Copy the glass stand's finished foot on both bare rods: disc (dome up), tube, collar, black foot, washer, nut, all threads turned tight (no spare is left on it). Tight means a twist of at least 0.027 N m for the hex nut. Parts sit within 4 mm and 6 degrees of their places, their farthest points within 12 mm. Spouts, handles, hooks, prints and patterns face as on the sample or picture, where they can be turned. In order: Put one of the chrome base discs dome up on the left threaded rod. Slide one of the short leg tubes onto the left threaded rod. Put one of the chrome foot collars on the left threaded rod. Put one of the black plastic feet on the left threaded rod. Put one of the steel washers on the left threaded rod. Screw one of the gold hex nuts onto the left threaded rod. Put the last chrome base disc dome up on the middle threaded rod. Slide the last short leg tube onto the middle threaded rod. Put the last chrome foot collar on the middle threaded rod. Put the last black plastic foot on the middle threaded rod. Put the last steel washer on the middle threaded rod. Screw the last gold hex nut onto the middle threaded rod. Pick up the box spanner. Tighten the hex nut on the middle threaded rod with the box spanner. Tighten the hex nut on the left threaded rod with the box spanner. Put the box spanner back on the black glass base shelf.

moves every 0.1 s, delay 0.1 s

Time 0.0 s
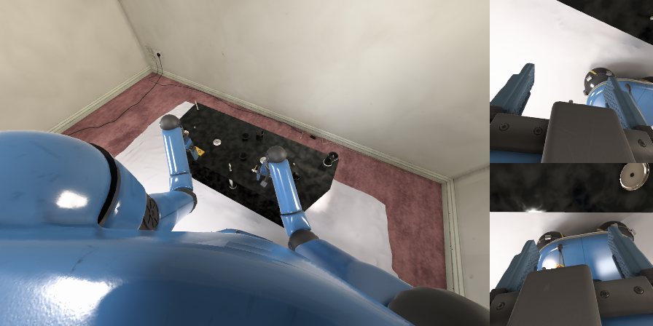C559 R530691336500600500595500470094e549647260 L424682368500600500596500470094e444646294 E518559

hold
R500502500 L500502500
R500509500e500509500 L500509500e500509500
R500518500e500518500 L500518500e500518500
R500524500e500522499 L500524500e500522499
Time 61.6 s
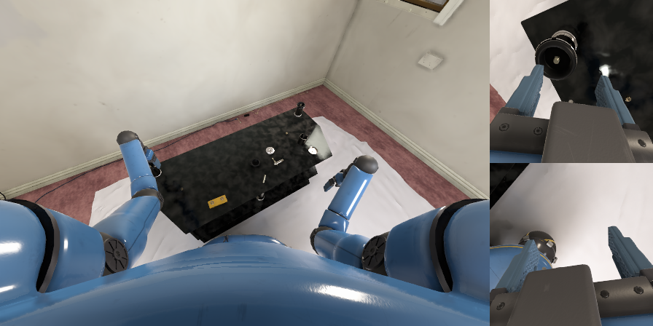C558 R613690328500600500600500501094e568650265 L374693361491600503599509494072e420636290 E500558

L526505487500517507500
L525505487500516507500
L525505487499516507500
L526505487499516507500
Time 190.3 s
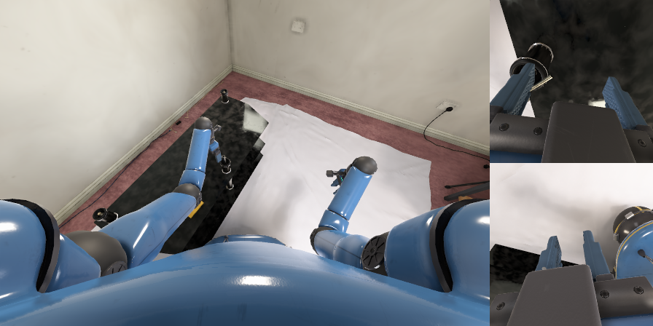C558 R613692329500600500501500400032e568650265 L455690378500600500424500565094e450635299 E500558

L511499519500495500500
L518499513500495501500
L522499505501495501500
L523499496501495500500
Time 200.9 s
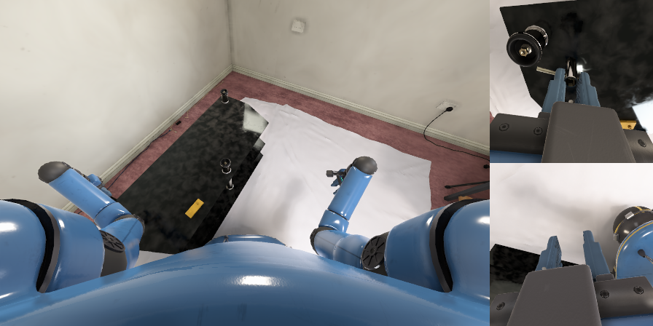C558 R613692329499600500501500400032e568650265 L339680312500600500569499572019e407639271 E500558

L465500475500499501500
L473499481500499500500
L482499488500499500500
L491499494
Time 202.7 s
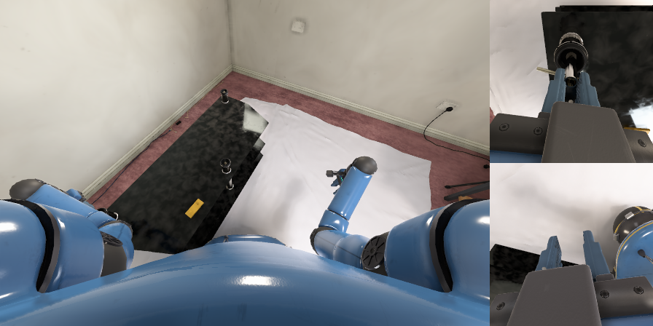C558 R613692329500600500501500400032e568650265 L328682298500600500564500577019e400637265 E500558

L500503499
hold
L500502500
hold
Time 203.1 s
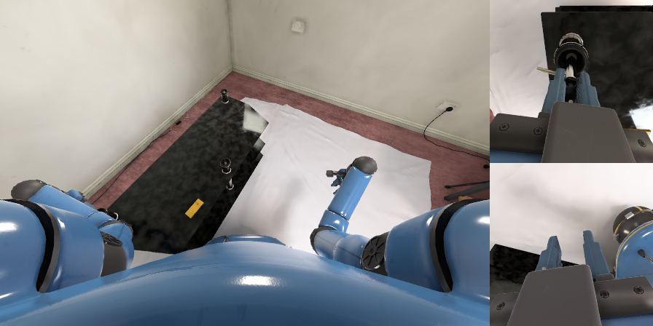C558 R613692329500600500501500400032e568650265 L328683298500600501564500577019e400637265 E500558

hold
hold
L500503500
L500506500
L500507500
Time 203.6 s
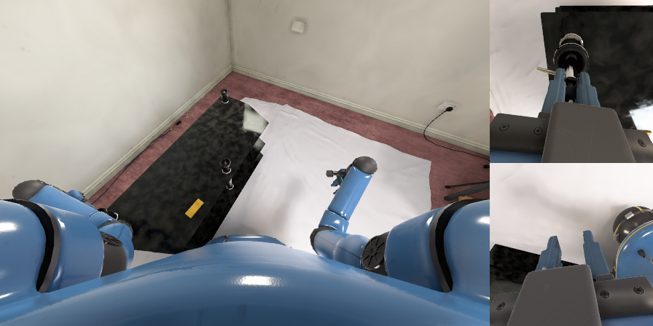C558 R613692329500600500501500400032e568650265 L328685298500600500564500577019e400637265 E500558

L500506500
hold
hold
hold
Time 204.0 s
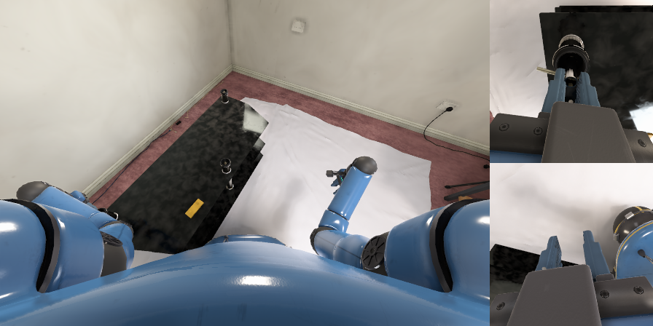C558 R613692329500600500501500400032e568650265 L328687298500600500564500577019e400637265 E500558

L500500500500500500540
L500500500500500500540
L500500500500500500540
L500500500500500500540
L500500499500500500540
L500499499500500500540
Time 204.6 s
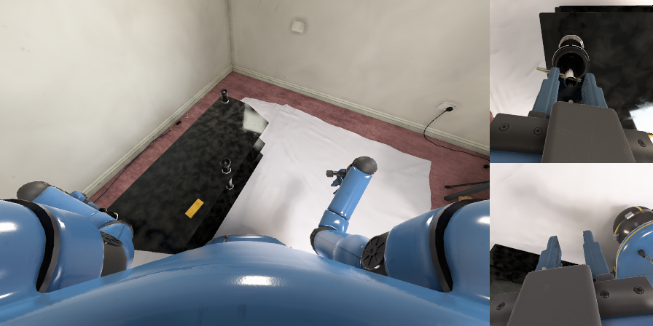C558 R613692329500600500501500400032e568650265 L328687298500600500564500577040e400637265 E500558

L500499500500500500540
L500500500500500500535
hold
hold
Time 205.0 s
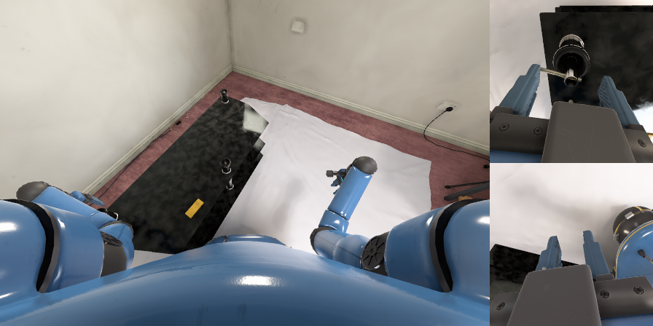C558 R613692329500600500501500400032e568650265 L328687298500600500564500577087e400637265 E500558

hold
hold
L498501498
L493506491
L492508484
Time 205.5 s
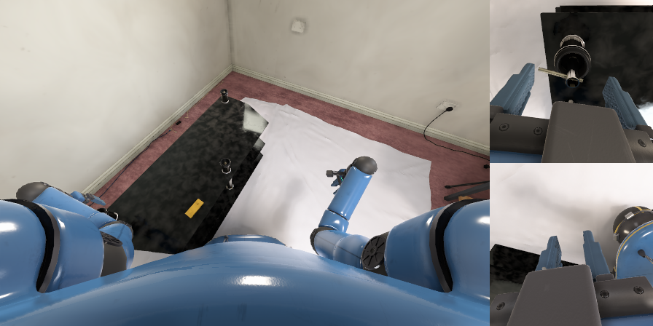C558 R613692329500600500501500400032e568650264 L327687297500600500564500577094e400637265 E500558

L501505479500499500500
L508501477500498500500
L503499475500498500500
L494500476500498500500
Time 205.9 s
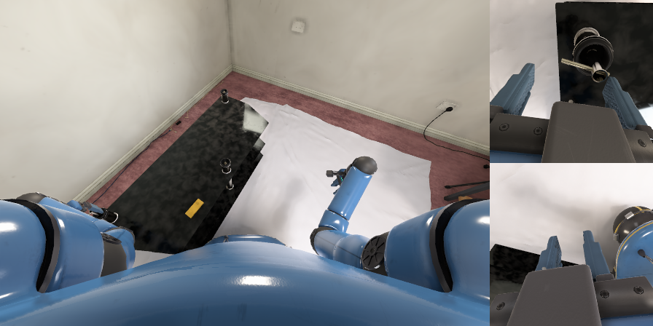C558 R613692329500600500501500400032e568650265 L328689287500600501563500578094e402639261 E500558

L485501479499498500500
L479500486499498500500
L476499496500498500500
L477499504500498500500
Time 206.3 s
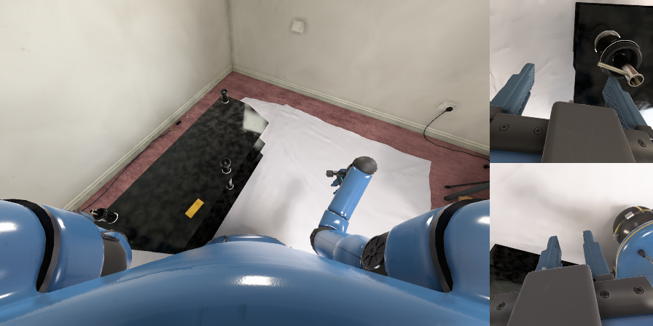C558 R613692329500600500501500400032e568650265 L320690280500600500560500580094e398638258 E500558

L480499513
L486499520500498500500
L494499524
L503500524500498501500
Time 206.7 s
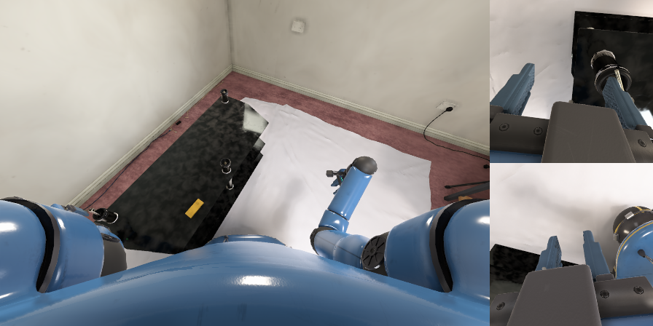C558 R613692329500600500501500400032e568650265 L313689286501600500558500582094e389630262 E500558

L512500521
L519500516500498500500
L524500508
L526499500501498500500
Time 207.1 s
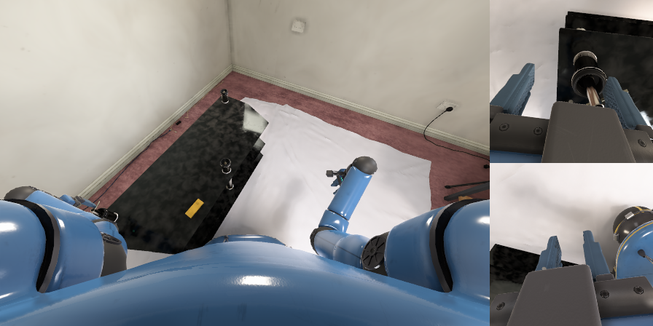C558 R613692329500600500501500400032e568650264 L320689295500600500555500583094e395633265 E500558

L524500490
L519500483500498500500
L512500477
L503500475500498499500
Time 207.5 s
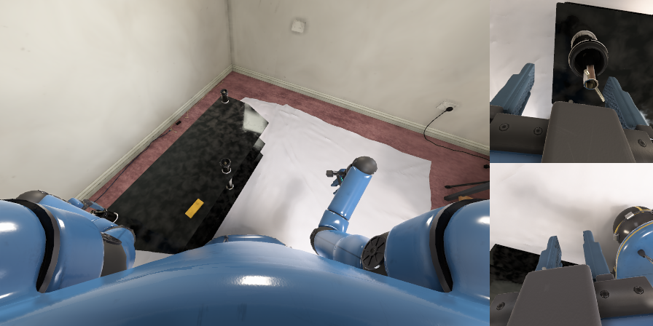C558 R613692329500600500501500400032e568650265 L328689289499600500553500585094e402639262 E500558

L494501476500498499500
L485500479500498500500
L479499486
L476499495499498500500
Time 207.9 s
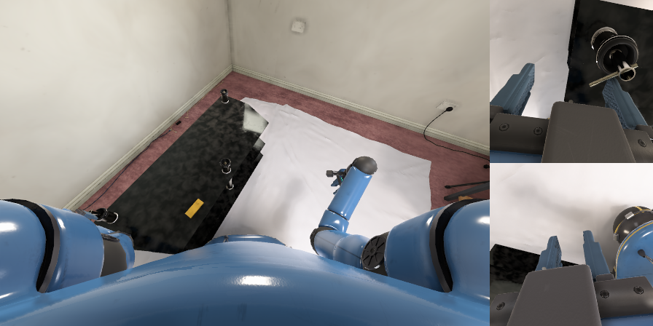C558 R613692329500600500501500400032e568650265 L324689279500600501551499586094e402640258 E500558

L476500504
L480500513500498500500
L486499520
L494499524500498501500
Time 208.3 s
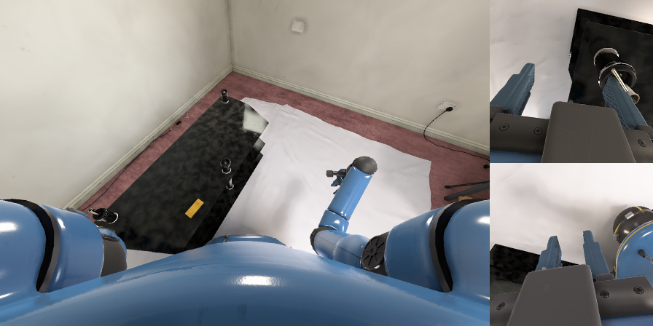C558 R613692329500600500501500400032e568650265 L315690283501600500548500588094e392633260 E500558

L503499524500498501500
L512499522500498500500
L519499516500498500500
L524500509501498500500
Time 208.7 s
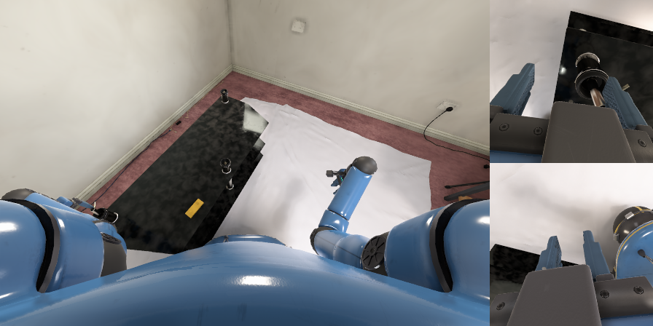C558 R613692329500600500501500400032e568650265 L317689293500600500546500589094e392631265 E500558

L526501500501498500500
L524500490500498500500
L519500482
L512500477500498499500
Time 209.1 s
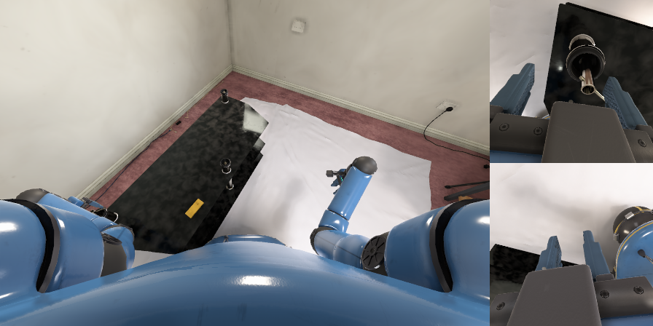C558 R613692329500600500501500400032e568650264 L328689291500600500543500590094e401639263 E500558

L503500475
L494500476500499500500
L486500480500498500500
L479500486500498500500
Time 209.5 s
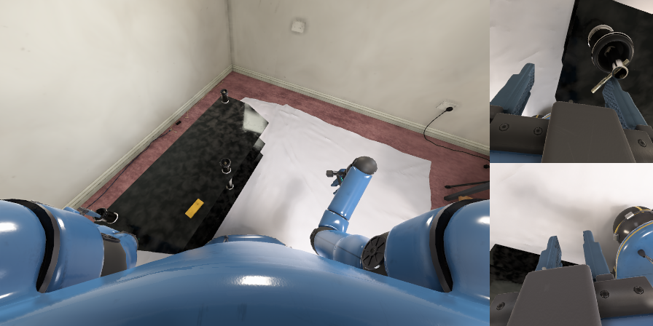C558 R613692329500600500501500400032e568650265 L327689280500600501540499592094e403641257 E500558

L476500495499498500500
L476499504499498500500
L480499513500498500500
L486499515
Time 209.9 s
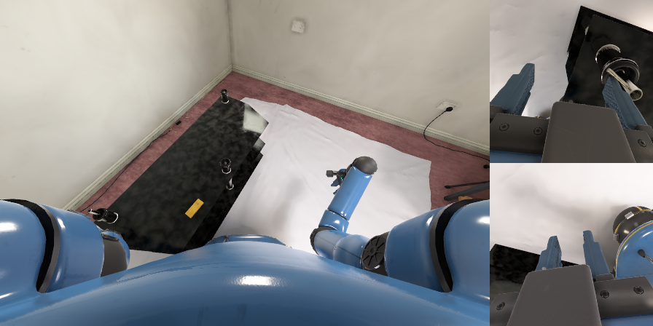C558 R613692329500600500501500400032e568650265 L318689280500600500538500593094e396636258 E500558

L493499509
hold
L500500500
hold
L501500504500499500500
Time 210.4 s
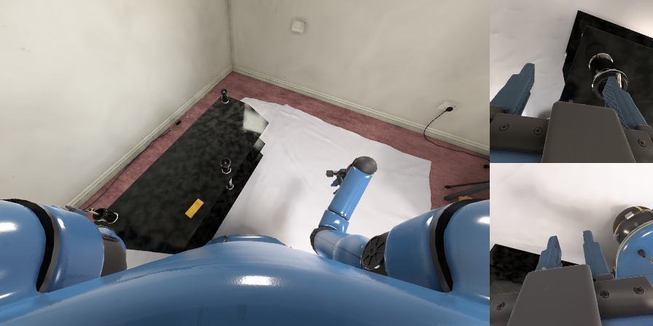C558 R613692329500600500501500400032e568650265 L315689283500600500537500593094e392633261 E500558

L501500515
L504500522500499500500
L512499522500498500500
L519499517500498500500
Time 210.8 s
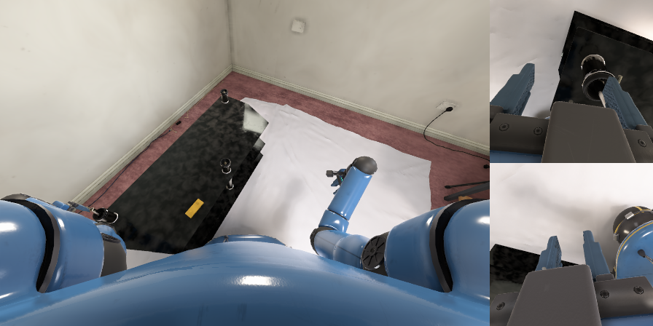C558 R613692329500600500501500400032e568650265 L316689289500600500536500593094e392632263 E500558

L524500509500498500500
L526500500500498500500
L524500490500498500500
L520500483500498500500
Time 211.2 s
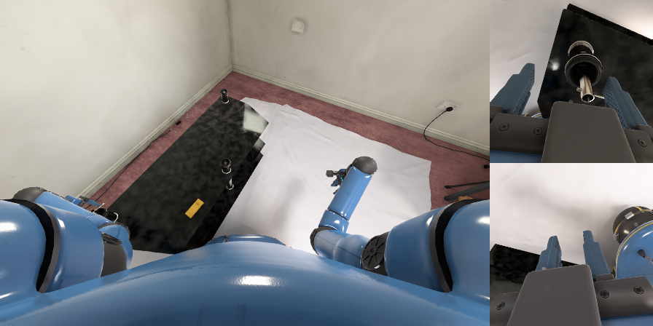C558 R613692329500600500501500400032e568650264 L326689293500600500533500594094e400638263 E500558

L512500477
L503500474500498500500
L494500476
L486500480500498499500
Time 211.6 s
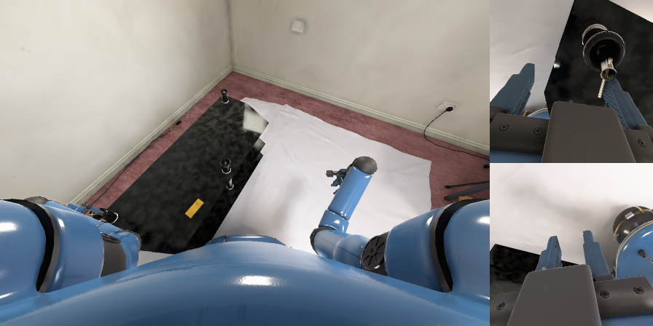C558 R613692329500600500501500400032e568650265 L331689284499600500530500595094e407642258 E500558

L479500486
L476500495500498500500
L476500505
L479499513500498501500
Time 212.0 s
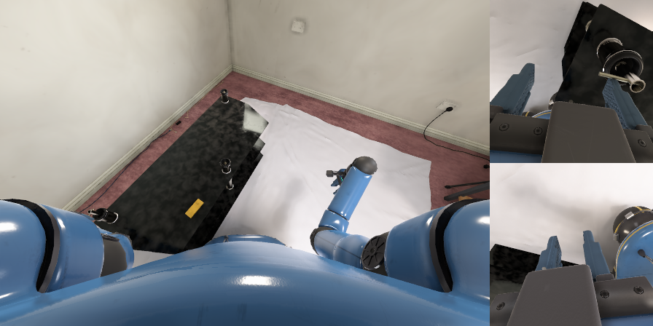C558 R613692329500600500501500400032e568650265 L323690278500600500527500596094e400639257 E500558

L486499520
L494499524500498500500
L503499524500498500500
L512500522500498500500
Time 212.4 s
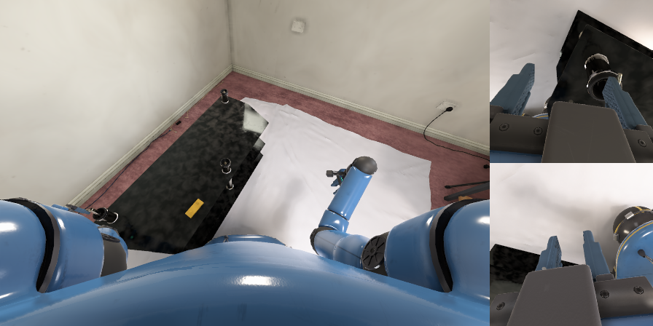C558 R613692329500600500501500400032e568650265 L317689285500600500525500597094e393633261 E500558

L520500516500498500500
L524500509500498500500
L526500500
L524500491501498500500
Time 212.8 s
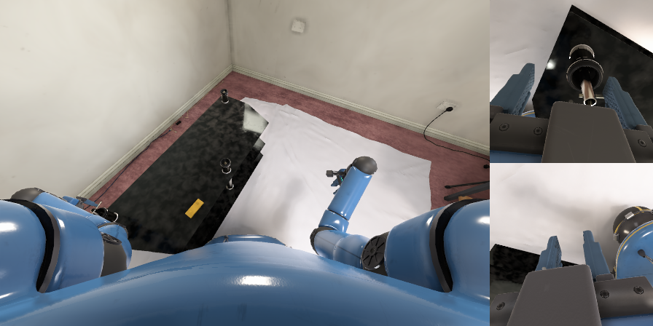C558 R613692329500600500501500400032e568650264 L325689293500600500522500598094e399637264 E500558

L519500483
L512500477500498500500
L503500475
L494500476500498499500
